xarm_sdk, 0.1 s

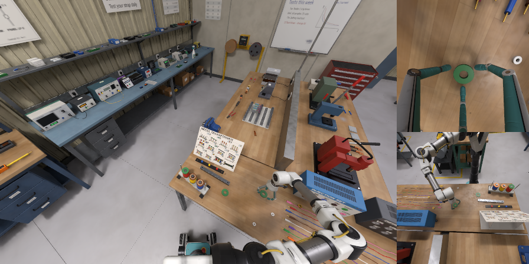R 416 -547 19, 0 0 -100, -76 64 0, 69, tips 0 -41 199, 35 20 199, -35 21 200. Base. Camera 55 -15 1136, 68 -1 -73, -2 -100 -1
arm.set_servo_cartesian([416.0, -546.6, 19.1, 179.9, 0.1, -130.1])
arm.set_gripper_position(335)
arm.move_thumb(0.0, -40.9, 199.3)
arm.move_index(35.1, 20.5, 199.2)
arm.move_middle(-35.4, 20.7, 199.5)
base.move(0.0, 0.0, 0.0)

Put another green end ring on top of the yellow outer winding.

arm.set_servo_cartesian([416.2, -546.9, 11.4, 180.0, 0.1, -130.1])
arm.set_gripper_position(338)
arm.move_thumb(0.0, -41.1, 199.4)
arm.move_index(35.5, 20.5, 199.2)
arm.move_middle(-35.7, 20.5, 199.6)
base.move(0.0, 0.1, 0.0)
